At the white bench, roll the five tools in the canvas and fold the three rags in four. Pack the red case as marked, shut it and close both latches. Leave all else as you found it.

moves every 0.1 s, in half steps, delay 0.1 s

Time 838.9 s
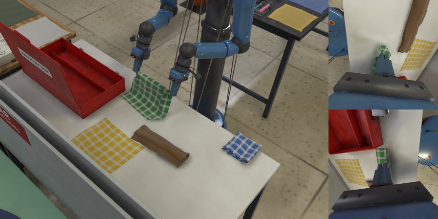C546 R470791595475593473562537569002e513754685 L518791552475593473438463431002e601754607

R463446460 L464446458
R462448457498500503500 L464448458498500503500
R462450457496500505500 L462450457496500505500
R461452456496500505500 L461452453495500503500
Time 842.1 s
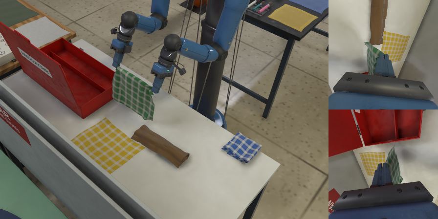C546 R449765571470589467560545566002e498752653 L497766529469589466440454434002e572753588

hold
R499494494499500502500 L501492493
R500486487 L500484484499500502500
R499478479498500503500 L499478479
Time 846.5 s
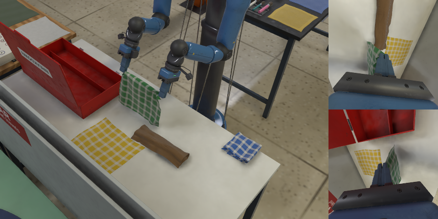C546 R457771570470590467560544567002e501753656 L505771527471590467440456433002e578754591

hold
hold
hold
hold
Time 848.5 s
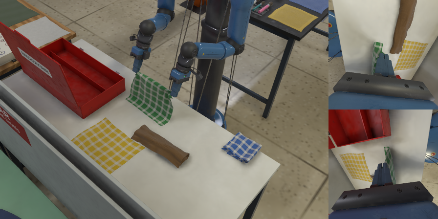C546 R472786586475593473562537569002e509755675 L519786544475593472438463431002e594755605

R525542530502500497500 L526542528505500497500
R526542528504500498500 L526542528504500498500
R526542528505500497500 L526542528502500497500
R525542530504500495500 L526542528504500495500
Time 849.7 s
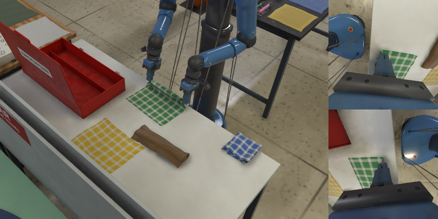C546 R489817605488598487566518573002e512753691 L537817563488598488434483427002e610751614

R518542519516500487500 L516542518514500486500
R512534514513500487500 L514534514514500488500
R508526509510500490500 L510526510510500490500
R503514505507500495500 L505514504505500494500
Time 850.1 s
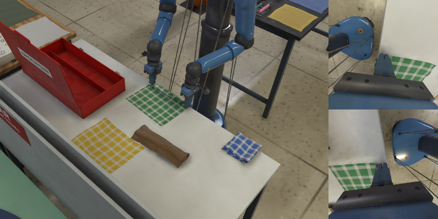C546 R492824609496600496567506574002e511753688 L539824566496600496433495426002e607752613

L502504501502500497500
hold
hold
hold
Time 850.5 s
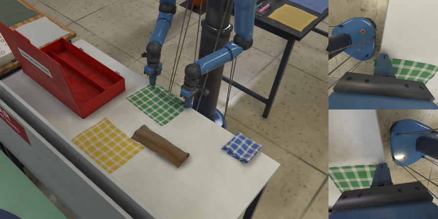C546 R492826609498600498567503574002e511754687 L540825566498600498433497426002e606752612

R505500507 L506500505499500502500
R510500513 L511500512
R513500516499498502500 L514500514499498502500
R513500516 L513500513497498500500
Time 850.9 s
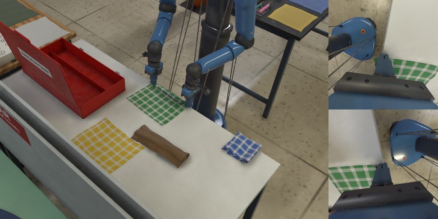C546 R494826611497600498567504574002e511753689 L541826568497600497433496426002e608752613

R508500509497500500500 L508500509497500500500
hold
hold
hold
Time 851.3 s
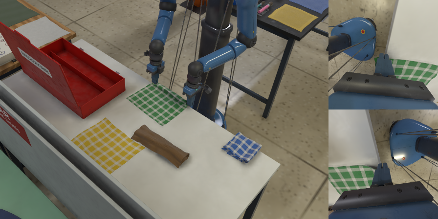C546 R495826612497600496567505574002e511753692 L543826570497600496433495426002e610751614

hold
hold
R499500502500500500528 L500500500500500500528
hold
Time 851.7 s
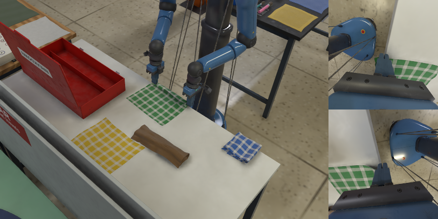C546 R495826612497600496567505574002e511753692 L543826569497600496433495426002e610751614

hold
R500498500
hold
hold
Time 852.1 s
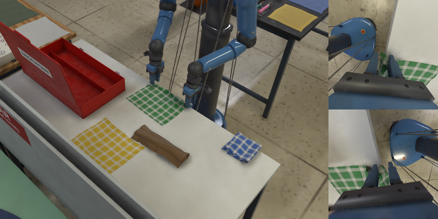C546 R495825612497600496567505574030e512753692 L543826569497600496433495426030e610751614

hold
hold
hold
hold
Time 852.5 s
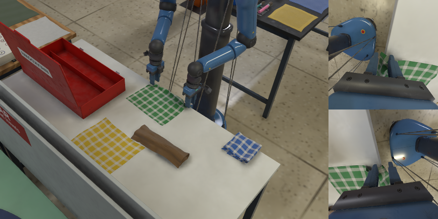C546 R495825612497600496567505574030e512753692 L543826569497600496433495426030e610751614

hold
hold
R504488498500500500505 L500486503500500500505
R507474498502500501514 L498472506500500500514
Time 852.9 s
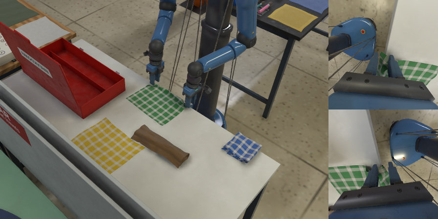C546 R495825612497600496567505574030e512753692 L543825569497600496433495426030e610751614

R510464497 L495462509
R509456495 L495456509
R497456488 L490456497
R483460479499500502500 L481460482499500502500
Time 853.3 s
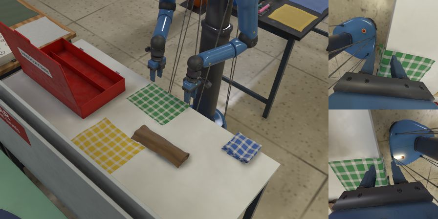C546 R497817611496600497567505574044e511753692 L542816571497600496433495426044e612751614

R477462474 L477462474
R477464474499500502500 L476464473499500502500
R476468473 L476468473
R474474472 L473474473
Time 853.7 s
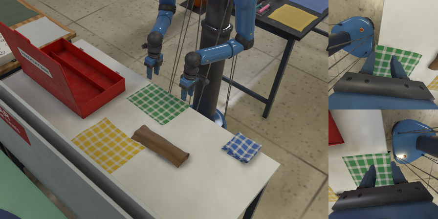C546 R492808606495600496567507574044e511754687 L536808565495600495433493426044e607752612

R472486470 L471486472
R471496472501500498500 L472496470501500498500
R476500476 L476500476502500497500
R482500481501500498500 L481500482
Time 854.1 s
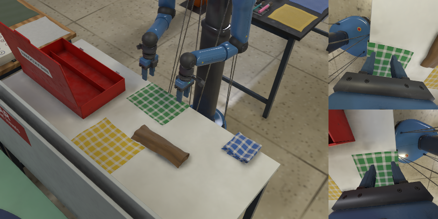C546 R486806599496600496567506574044e510755679 L530806559496600496433494426044e599754607

R490498490 L490498490
hold
hold
hold
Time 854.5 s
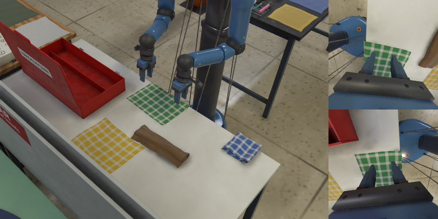C546 R484806597497600497567505574044e509755676 L528806557497600496433495426044e596754605

hold
hold
hold
hold
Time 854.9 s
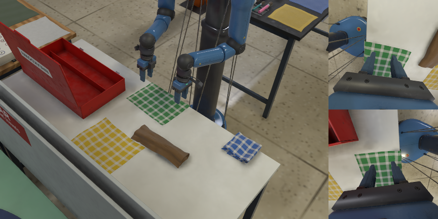C546 R484806597496600496567505574044e509755676 L529805557497600496433495426044e596754605

hold
R502512504501502498500 L499512502503500500500
R505526507 L499524504503502500500
R505534507501502498500 L498534503501504498500
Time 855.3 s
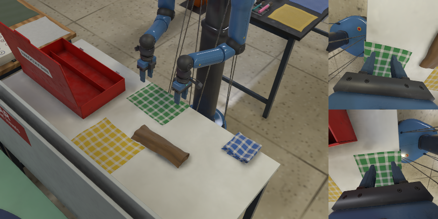C546 R484808598497600497567504574044e509755676 L528807557497600497433496426044e595754605

R505540509502504497500 L499542504502504497500
R507544511502506497500 L499544504502504497500
R508544509 L499544504501504498500
R505544507501502498500 L499544504503504500500
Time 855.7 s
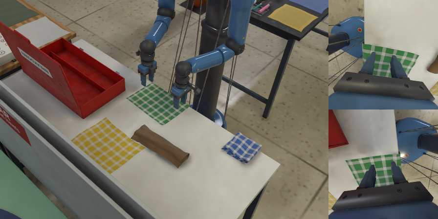C546 R486817600499600499570502572044e509755677 L528817558499600499431498428044e595755604

R503542505501502498500 L499542504
R503534502501502498500 L499534502501500498500
R502524501 L499524502
R500512500 L500512500
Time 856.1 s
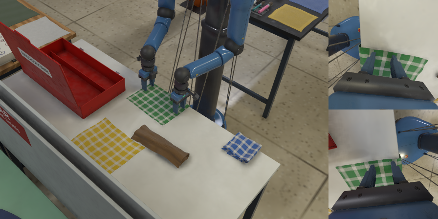C546 R486825601500600500571500571044e509755677 L528825559500600500430500429044e593755604

hold
R500500500500500500497 L500500500500500500497
L499500502500500500496
L500498500500500500508
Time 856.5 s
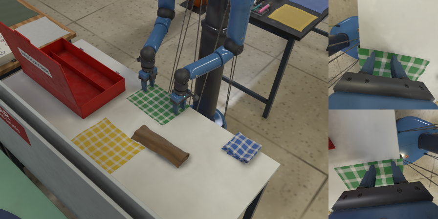C546 R486826601500600500571500571044e509755676 L528826559500600500430500429044e593755603

hold
L500500500
hold
hold
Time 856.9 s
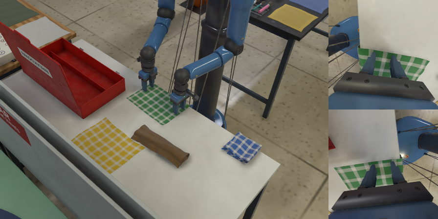C546 R486826601500600500571500571041e509755676 L528826559500600500430500429042e593755603

hold
L500500500
R500502500 L500502500
R500504500 L500504500
L500504500
R500504500500500500494 L500506500500500500493
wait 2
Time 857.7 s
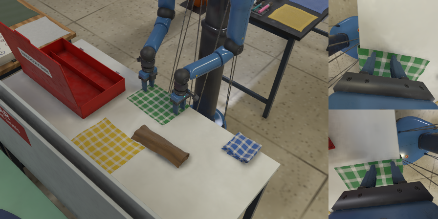C546 R486826601500600500571500571041e509755676 L528827559500600500430500429042e593755603

L500504500500500500504
L500504500500500500510
hold
L500506500
